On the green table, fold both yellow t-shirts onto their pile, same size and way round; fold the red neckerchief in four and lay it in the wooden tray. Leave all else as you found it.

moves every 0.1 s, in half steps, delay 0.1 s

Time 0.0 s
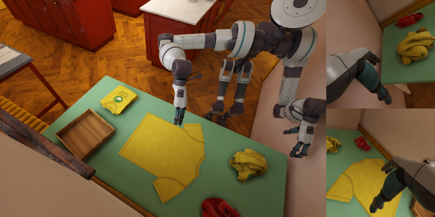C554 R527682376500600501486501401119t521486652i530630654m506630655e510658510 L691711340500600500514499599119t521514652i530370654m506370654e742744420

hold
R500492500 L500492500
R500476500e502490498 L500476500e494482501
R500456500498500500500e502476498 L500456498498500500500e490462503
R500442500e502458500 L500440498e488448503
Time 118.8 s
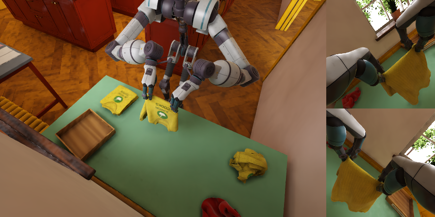C554 R485671397493597475474474407003t521543654i530566656m506568655e417673505 L521671377482597481566526570000t522455654i532434656m506438654e646673444

R529500554m500491496 L531500552
R529500554e500506504 L531500552
R529500552e500502502 L529502552
R528502550 L529500552
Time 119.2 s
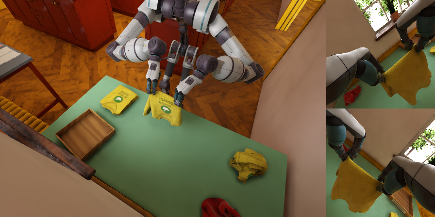C554 R491671407493596474474473407003t521543654i530566656m505568655e417676507 L527671387482596480566526570000t522455654i532434656m506438654e656669449

R528502550 L529504552
R528506550 L530506550
R528512550 L530514550e553460533
R526518548 L528518546
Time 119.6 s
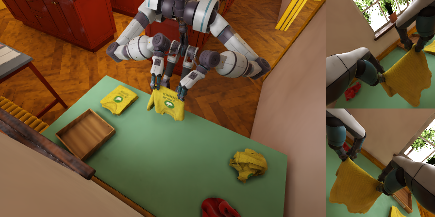C554 R496672417493596474474473407003t521543654i530566655m505568655e418679508 L532671397482596480566526570000t522455654i532434656m506438654e666663456

R521518538 L523518538
R515516529e502506504 L517516529
R507510515 L507508515
R503504506
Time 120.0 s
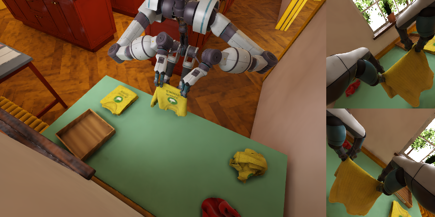C554 R501675425493596474474473407003t521543654i530566655m505568655e418681509 L537675404482596481566526570000t522455654i532434656m506438654e672658461

L500500498
hold
hold
hold
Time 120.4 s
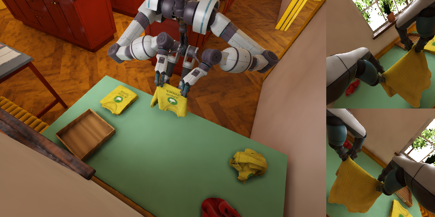C554 R501675425493597475474474407003t521543654i530566655m505568655e418681509 L537675404482597481566526570000t522455654i532434656m506438654e672658461

hold
hold
hold
R495504492 L497504492
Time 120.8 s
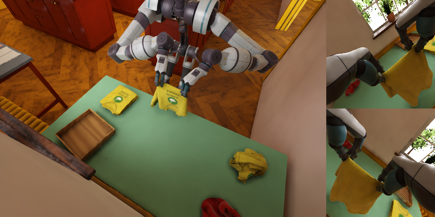C554 R501675425493597475474474407003t521543654i530566655m505568655e418681509 L537675404482597481566526570000t522455654i532434656m506438654e672658461

R490510483502500500500 L493510485502500500500
R483516471504500500500 L486518473504500498500
R481520466504500500500 L481522466504500496500
R477524462506500499500 L477524462504500496500
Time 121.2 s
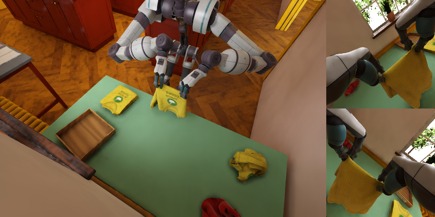C554 R499677421493597477474476407003t521543654i530566655m505568655e418681509 L535677401483597483567524571000t522455654i532434656m506438654e668663458

R477526462506500497500 L479526462504500496500
R479526464504500498500e494498505 L481526464504500496500
R479526464504500498500 L481526464504500496500
R479526464504500500500 L481526466
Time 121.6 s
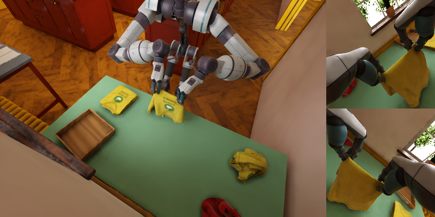C554 R495683414494598480474479406003t521543654i530566655m505568655e418681510 L530683393486598486568520571000t522455654i532434656m506438654e660670453

R479528464506500497500 L481528466504500498500
R481530468 L481530466504500496500
R481530468504500498500 L481530466
R479532468504500500500 L483532467502500496500
